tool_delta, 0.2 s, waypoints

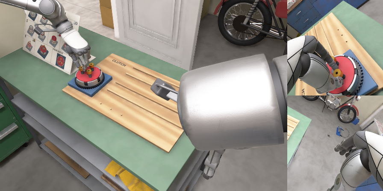R 143 355 219, 0 100 0, 76 0 65, 104, tips 9 -10 133, 25 112 135, 7 113 135, -11 113 131. L -266 565 736, -1 100 0, -81 -1 59, 7, tips 16 -35 134, 17 -69 136, 7 -48 68, -11 -46 60. Camera 659, -1 71 71, 100 2 0

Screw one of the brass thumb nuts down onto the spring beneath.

R500500500 L499501501500500460503t500503500i500498500m500500500r500501501
